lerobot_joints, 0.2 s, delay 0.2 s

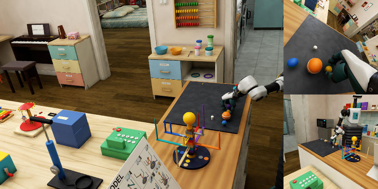R joints -21 16 121 -21 -91 75, 276 -385 37, -1 0 -100, 34 -94 0, 16, tips 15 27 124, 24 58 126, 6 59 125, -10 40 65, -21 39 59. Torso joints 443. Base. Camera 1170 646 894, -31 -83 -46, -90 41 -13
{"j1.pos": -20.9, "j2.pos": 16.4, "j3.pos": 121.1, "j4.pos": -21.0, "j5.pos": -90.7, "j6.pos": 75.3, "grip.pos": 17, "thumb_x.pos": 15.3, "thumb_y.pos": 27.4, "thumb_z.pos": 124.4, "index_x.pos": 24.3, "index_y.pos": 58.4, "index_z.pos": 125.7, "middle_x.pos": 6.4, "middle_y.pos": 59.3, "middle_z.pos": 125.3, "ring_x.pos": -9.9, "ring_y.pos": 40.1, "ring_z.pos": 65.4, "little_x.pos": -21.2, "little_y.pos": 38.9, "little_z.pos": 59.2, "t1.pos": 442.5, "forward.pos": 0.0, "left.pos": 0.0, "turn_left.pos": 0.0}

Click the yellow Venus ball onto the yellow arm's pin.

{"j1.pos": -18.2, "j2.pos": 18.8, "j3.pos": 127.3, "j4.pos": -18.5, "j5.pos": -98.5, "j6.pos": 72.2, "grip.pos": 0, "thumb_x.pos": 16.2, "thumb_y.pos": 48.5, "thumb_z.pos": 118.1, "index_x.pos": 21.8, "index_y.pos": 47.1, "index_z.pos": 121.5, "middle_x.pos": 5.9, "middle_y.pos": 50.3, "middle_z.pos": 121.1, "ring_x.pos": -9.9, "ring_y.pos": 40.0, "ring_z.pos": 60.8, "little_x.pos": -20.2, "little_y.pos": 40.0, "little_z.pos": 54.8, "t1.pos": 442.5, "forward.pos": 0.1, "left.pos": 0.0, "turn_left.pos": 0.0}
